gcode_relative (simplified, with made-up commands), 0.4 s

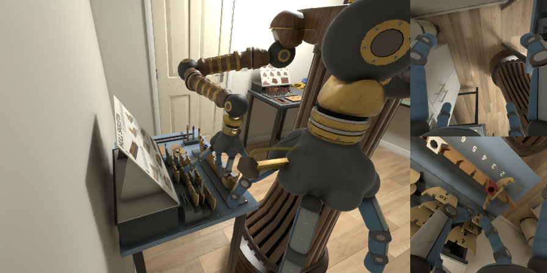R 490 -4 134, 12 -1 -99, 13 99 0, 11, tips 0 -16 179, 145 0 159, 0 15 179, -145 0 159. L 580 411 357, 0 0 -100, 60 -80 0, 195, tips 0 110 179, 110 0 179, 0 -110 179, -110 0 179. Base. Camera 812 545 645, -36 -80 -49, -92 39 4

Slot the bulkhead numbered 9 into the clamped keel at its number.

T1 G91 G1 X18.6 Y-14.6 Z6.0 A-0.5 B0.0 C-16.0 S11.3
T1 M100 (ring) -2.3 0.0 -2.5
